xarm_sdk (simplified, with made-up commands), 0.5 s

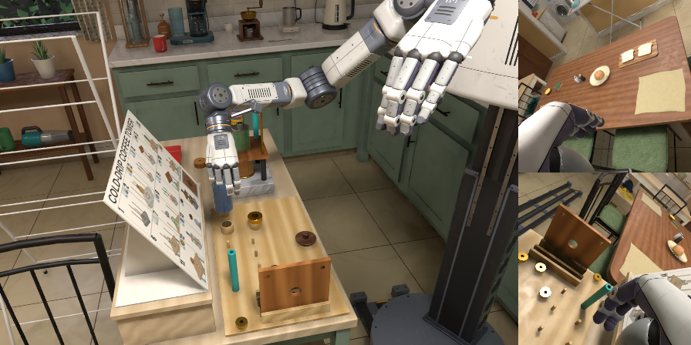R 531 -398 220, 0 3 -100, 52 85 2, 24, tips 14 27 125, 24 66 126, 6 66 126, -10 40 66, -22 39 60. L 539 57 562, 0 0 -100, -100 0 0, 96, tips 15 12 123, 21 -106 124, 4 -106 125, -13 -107 122, -28 -104 102. Base. Camera 999 305 773, -53 -67 -52, -76 64 -5
right.set_servo_cartesian([530.6, -397.8, 220.1, 178.8, -0.8, 148.5])
right.set_gripper_position(209)
right.move_thumb(14.3, 27.3, 124.8)
right.move_index(23.9, 65.8, 125.6)
right.move_middle(6.1, 65.9, 125.6)
right.move_ring(-10.2, 40.0, 66.2)
right.move_little(-21.7, 38.8, 59.7)
left.set_servo_cartesian([539.2, 56.9, 561.9, -180.0, 0.0, -90.0])
left.set_gripper_position(850)
left.move_thumb(15.1, 12.0, 123.1)
left.move_index(21.1, -105.7, 124.2)
left.move_middle(4.0, -106.2, 125.3)
left.move_ring(-12.5, -106.9, 121.5)
left.move_little(-28.1, -104.4, 102.2)
base.move(0.0, 0.0, 0.0)

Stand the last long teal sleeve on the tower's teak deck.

right.set_servo_cartesian([608.6, -308.5, 175.1, 179.7, -0.1, 166.2])
right.set_gripper_position(204)
right.move_thumb(14.5, 27.3, 124.9)
right.move_index(24.0, 65.9, 125.2)
right.move_middle(6.1, 65.9, 125.7)
right.move_ring(-10.2, 39.9, 66.1)
right.move_little(-21.4, 38.8, 59.8)
left.set_servo_cartesian([539.2, 57.0, 562.0, -180.0, 0.0, -90.0])
